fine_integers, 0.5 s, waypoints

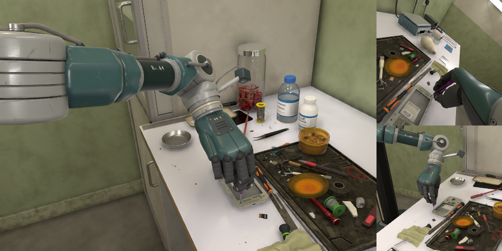R 615 -339 57, 7 -12 -99, 8 -99 13, 0, tips 15 39 124, 24 55 126, 6 51 124, -10 41 61, -21 40 55. Camera 398 -757 447, 26 83 -49, 94 -33 -8
61548,-33857,5658,30142,1239,982,0,1498,3922,12401,2441,5528,12561,607,5075,12448,-963,4099,6141,-2130,4046,5513

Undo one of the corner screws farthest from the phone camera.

61233,-34020,5310,28353,10922,1535,0,1498,4245,12306,2366,5272,12475,610,5044,12433,-969,4109,6128,-2066,4014,5561
